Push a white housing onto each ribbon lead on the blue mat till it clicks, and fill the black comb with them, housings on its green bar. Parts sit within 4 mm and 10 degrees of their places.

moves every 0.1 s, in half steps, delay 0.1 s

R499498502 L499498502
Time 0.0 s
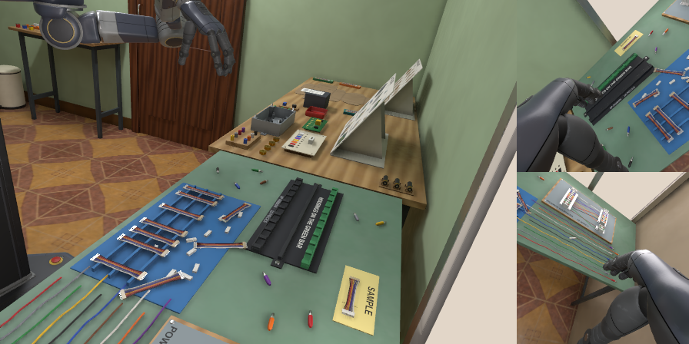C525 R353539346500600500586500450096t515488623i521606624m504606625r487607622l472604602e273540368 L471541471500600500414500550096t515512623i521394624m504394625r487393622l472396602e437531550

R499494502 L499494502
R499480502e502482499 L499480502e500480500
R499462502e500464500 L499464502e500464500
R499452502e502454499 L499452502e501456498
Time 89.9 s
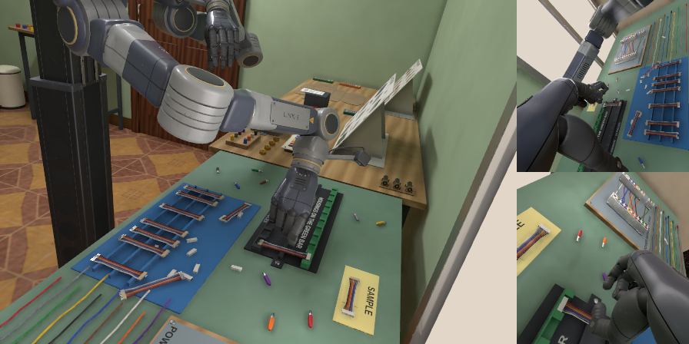C525 R531606400499600499467499406011t518529606i517565608m506544574r490540566l479539559e481538382 L477542487506597475476526594096t515512623i521394624m504394625r487393622l472396602e496544582

B502514463
B502520450
B502521448
B502518455
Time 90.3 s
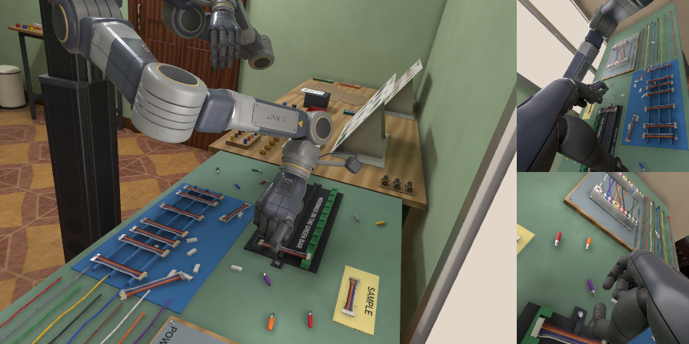C525 R520606392499600499454499411011t518529606i517565608m506544574r490540566l479539559e468538381 L479542485503597474489526596096t515512623i521394624m504394625r487393622l472396602e511544577

B502511471
B501504489
hold
hold
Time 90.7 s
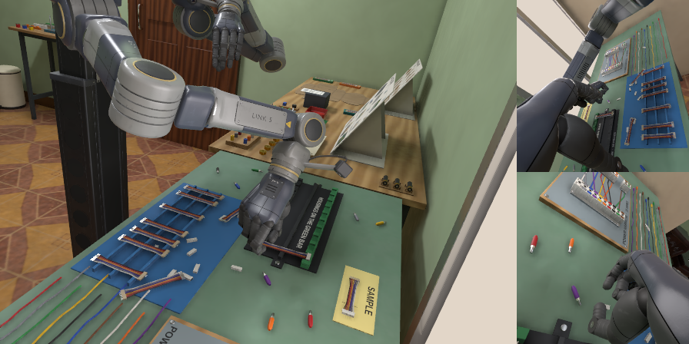C525 R516606390499600499450499414011t518529606i517565608m506544574r490540566l479539559e463538381 L480542485501597474494526596096t515512623i521394624m504394625r487393622l472396602e516544575

hold
hold
hold
hold
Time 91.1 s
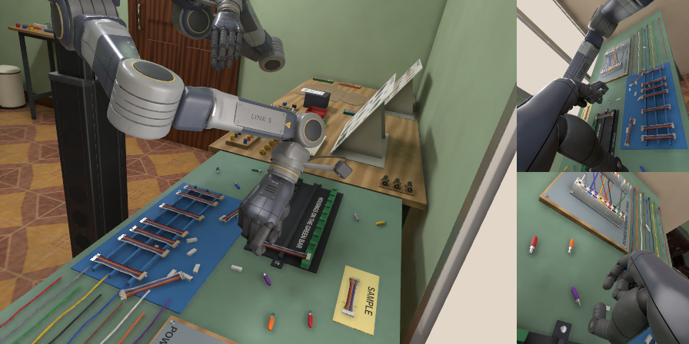C525 R516606389499600499450499414011t518529606i517565608m506544574r490540566l479539559e463538381 L480542485501597474494526596096t515512623i521394624m504394625r487393622l472396602e516544575

hold
R503500495500484500500t499501500i500499500
R509500487500464500500t500502499i501498499
R516502479500444500500t500501500i500499500
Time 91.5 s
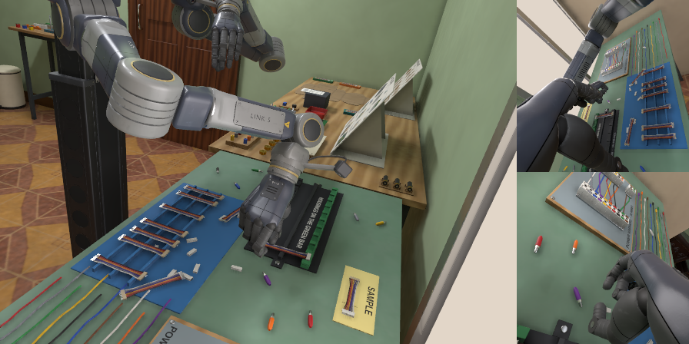C525 R518606388499600499461499408009t517530606i518564608m506544574r490540566l479539559e462537380 L480542485501597474494526596096t515512623i521394624m504394625r487393622l472396602e516544575

R520504472500428500500t500503499i500497499m500500499r500500499e469468472
R521504468499418497500t500500501i499500500m499500500r499500500e454466467
R521504466499414497500m500500501e442472464
R518504466501412498500m500500501r500500501e433472464
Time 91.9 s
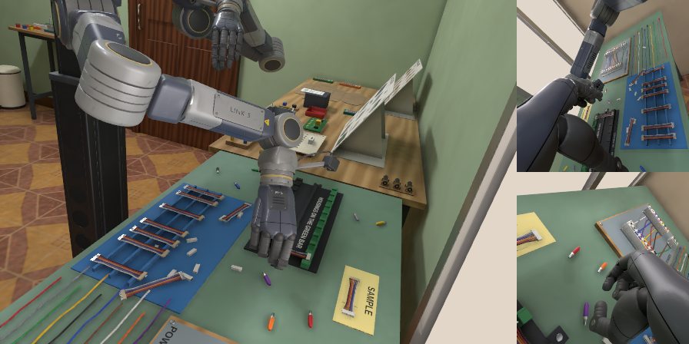C525 R522607382500600498512498401007t518531606i518563607m506543574r490540566l479539559e456532375 L480542485501597474494526596096t515512623i521394624m504394625r487393622l472396602e516544575

R515504467500412500500e429472467
R511502467501412498500e433470473
R507502470501412498500e434470479
R501502473501420498500e448468483
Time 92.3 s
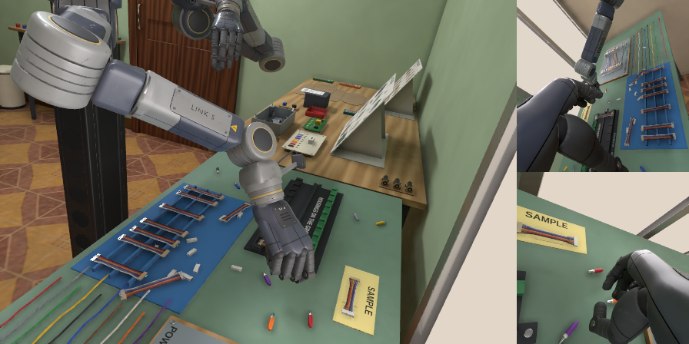C525 R525609375500600499571499430009t518530607i518564607m506543575r490540566l479539559e441525368 L480542485501597474494526596096t515512623i521394624m504394625r487393622l472396602e516544575

R496504478501428498500e472460494
R494502481501438498500
R494498486501454498500
R492498489499466497500
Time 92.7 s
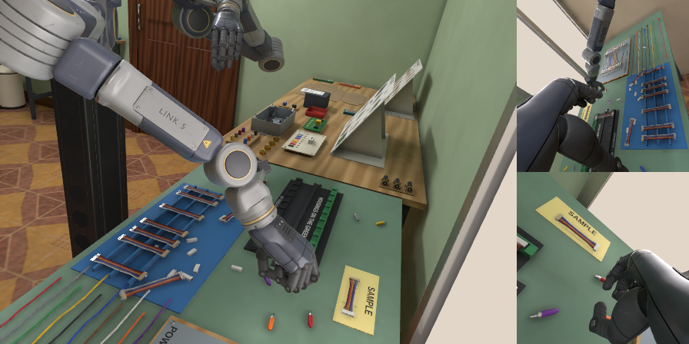C525 R524610370501600499596499473009t518530607i518564607m506543575r490540566l479539559e434516366 L480542485501597474494526596096t515512623i521394624m504394625r487393622l472396602e516544575

R491498491499468497500
R490500493500468500500
R488502496500468500500
R480502496500460500500
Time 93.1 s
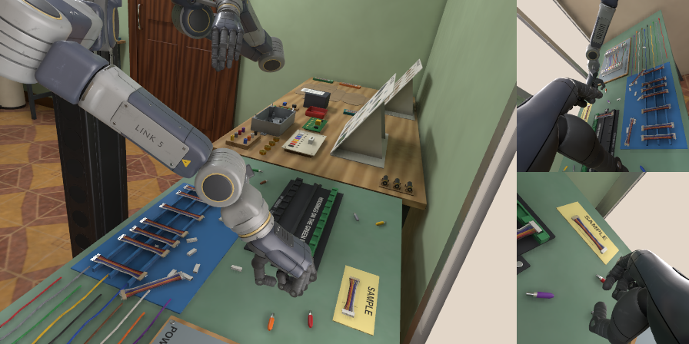C525 R523610368501600500600499497009t518530607i518564607m506543575r490540566l479539559e430518366 L480542485501597474494526596096t515512623i521394624m504394625r487393622l472396602e516544575

R469502495500448500500
R463502494500442500500
R444502499498434499500e473552508
R419504507498424499500e469532506
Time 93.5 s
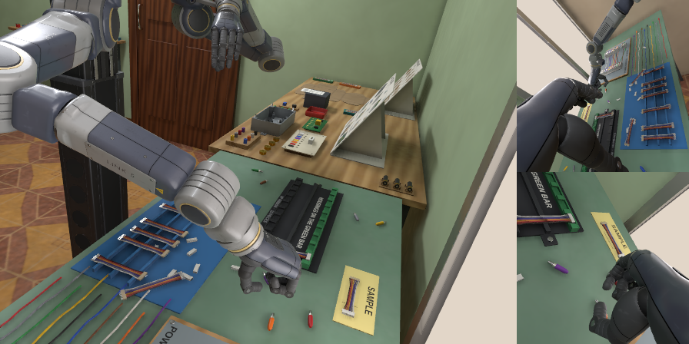C525 R516610366501600501594499535009t518530607i518564607m506543575r490540566l479539559e420535366 L480542485501597474494526596096t515512623i521394624m504394625r487393622l472396602e516544575

R404504514500428500500e465522506
R397504520500440500500e456508506
R394504525500450500500e446502507
R394506525499460502500e441498509
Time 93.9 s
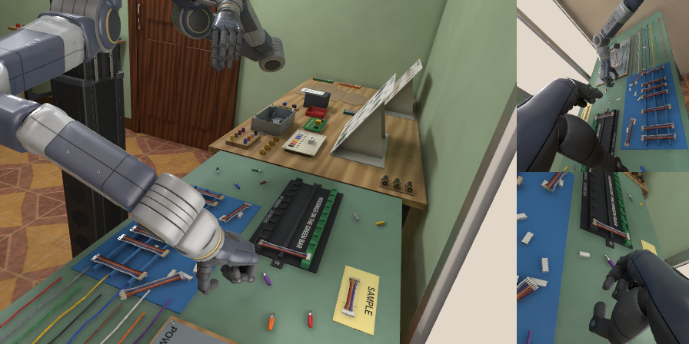C525 R492612370502600502563497578009t518530607i518564607m506543575r490540566l479539559e407540368 L480542485501597474494526596096t515512623i521394624m504394625r487393622l472396602e516544575

R395506528499468502500e437494512
R396506529499472502500e434492517
R396506529499478502500e431492522
R395506530499482502500e429490528
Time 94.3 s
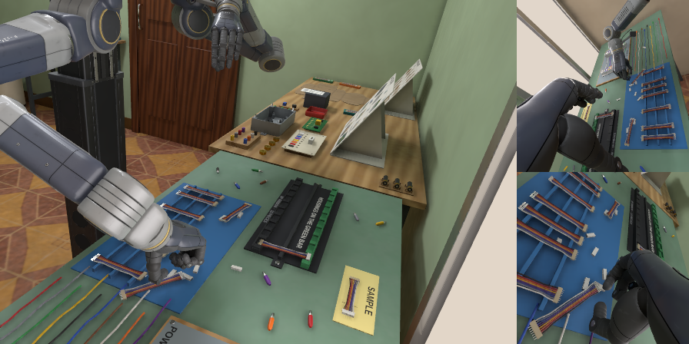C525 R470613376502600502545498589009t518530607i518564607m506543575r490540566l479539559e392539372 L480542485501597474494526596096t515512623i521394624m504394625r487393622l472396602e516544575

R398506529499486502500e428490532
R405504529501490503500e434490535
R422502522501492503500e447490531
R443502517e462492525
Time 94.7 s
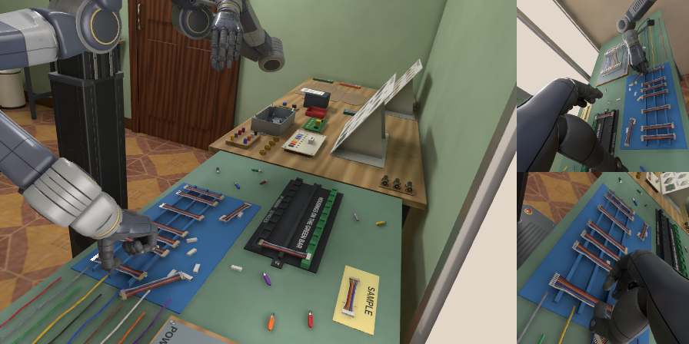C525 R451614381501600502538498592009t518530607i518564607m506543575r490540566l479539559e379537378 L479542485501597474494526596096t515512623i521394624m504394625r487393622l472396602e516544575

R467502512e475494516
R486500504
R497498501500498500500
hold
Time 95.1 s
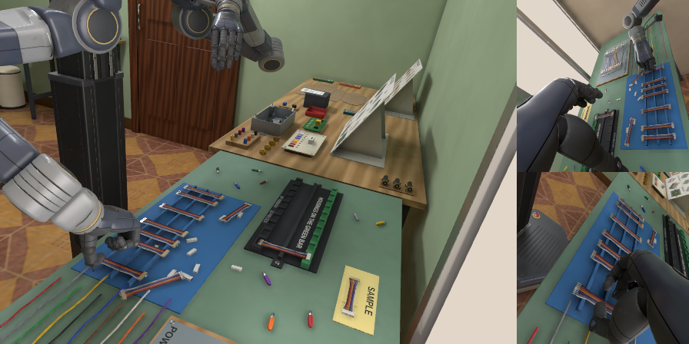C525 R445614383501600502537498593009t518530607i518564607m506543575r490540566l479539559e373536382 L480542485501597474494526596096t515512623i521394624m504394625r487393622l472396602e516544575

R499500502
R492506507
R483516511500502500500e493496505
R484520509e495490502
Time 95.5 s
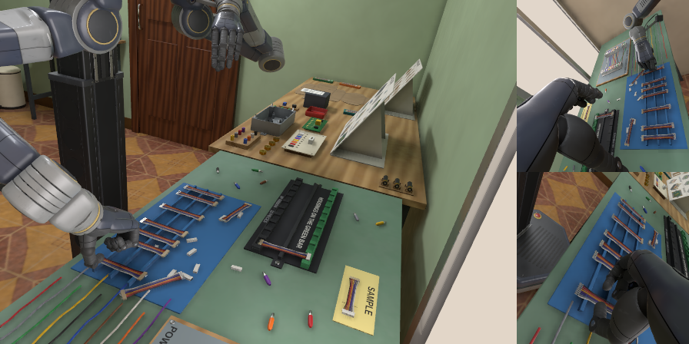C525 R444615383501600502536498593009t518530607i518564607m506543575r490540566l479539559e373536382 L480542485501597474494526596096t515512623i521394624m504394625r487393622l472396602e516544575

R491518504
R499514502
R501510503
hold
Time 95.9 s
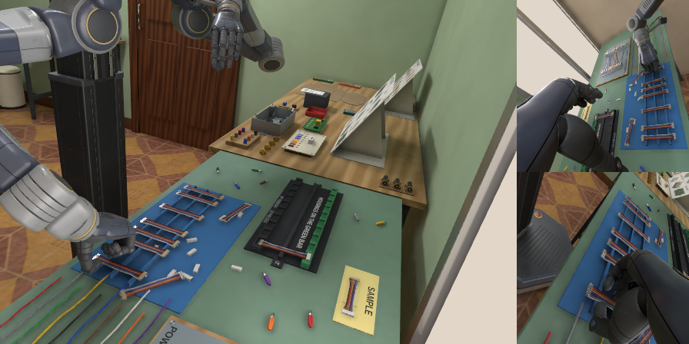C525 R443619384501600502537498593009t518530607i518564607m506543575r490540566l479539559e373536383 L480542485501597474494526596096t515512623i521394624m504394625r487393622l472396602e516544575

R497502501
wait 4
Rt500505500i500495500
R499500502
hold
Ri500497500
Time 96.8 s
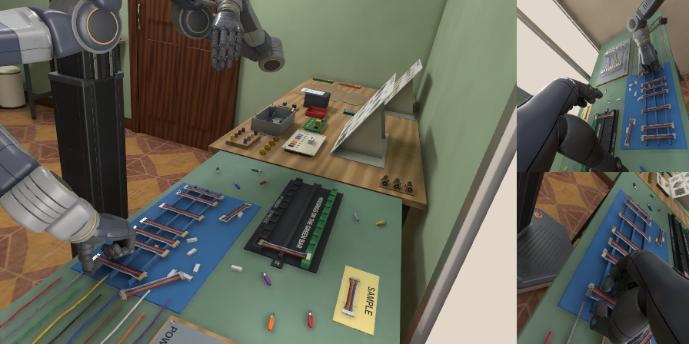C525 R443620384501600502537498593004t517533606i518561608m506543575r490540566l479539559e373536383 L480542485501597474494526596096t515512623i521394624m504394625r487393622l472396602e516544575

Rt500500499i500497499
R497500501t501508495i502490495m500500497r500500498l500500498
Rt502515490i503484490r500500497
Rt502517490i503483490m500500497r500500497l501500497
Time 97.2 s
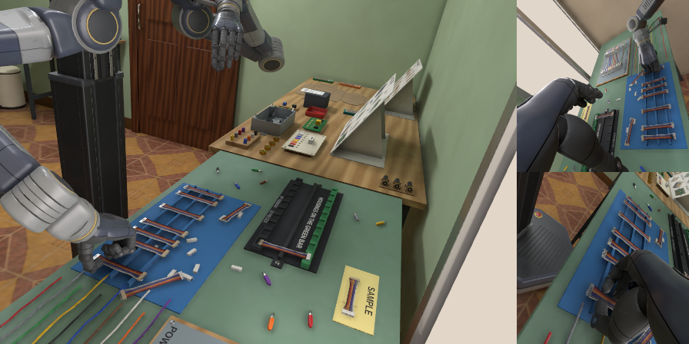C525 R443620384501600502537498593002t518534606i518559608m506543574r490540566l479539559e373536383 L480542485501597474494526596096t515512623i521394624m504394625r487393622l472396602e516544575

Ri503483490m500500497r500500497
Rt501513493i501486492m500500497r500500497l501501497
R499498502m500500497r500500497
R499494502t501512494i501487493m500500497r500500497l500500498
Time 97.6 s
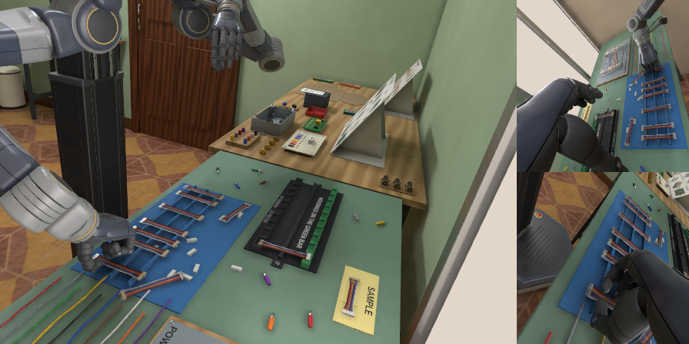C525 R443620384501600502537498593002t518534606i520559608m506543570r490540562l479539556e373536383 L480542485501597474494526596096t515512623i521394624m504394625r487393622l472396602e516544575

R499490502t502511494i497488493m500500497r500500497l500500498
R499482502i496489493m500500497l500500498
R499484502t502510495m500500497r500501498
R499490502t502509495i500491494l500501499
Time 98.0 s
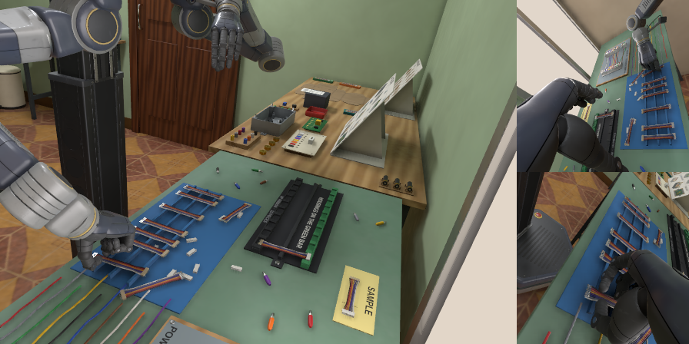C525 R443617384501600502537498593002t518534606i520559609m506544565r491540558l479540553e372535383 L480542485501597474494526596096t515512623i521394624m504394625r487393622l472396602e516544575

R499496502t502508496i500492495m500501498l500501499
Rt502507496r499501499
Rm500501499l500501499
Ri501493496r500501499
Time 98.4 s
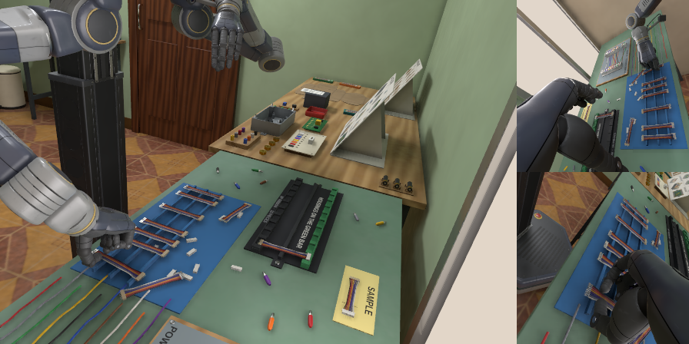C525 R443616384501600502537498593003t519534607i519558608m506544563r490541557l479541552e372535383 L480542485501597474494526596096t515512623i521394624m504394625r487393622l472396602e516544575

Rr500502499
Rt500508496
Ri501492496
R499490502
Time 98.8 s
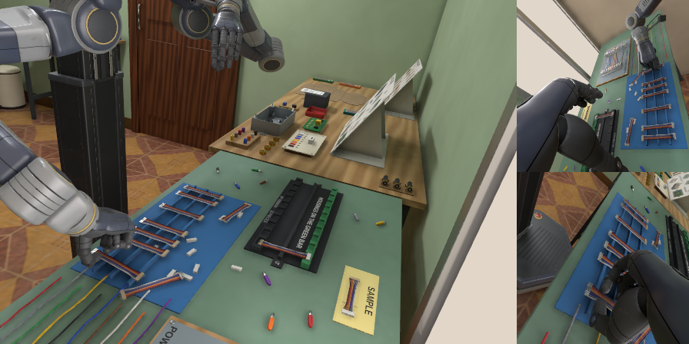C525 R443616384501600502537498593003t519534606i519558608m506545563r490542556l478542551e372535383 L480542485501597474494526596096t515512623i521394624m504394625r487393622l472396602e516544575

R499480502e500480496
R499470502e498468495
R499464502e497468496
R512458507e504472493
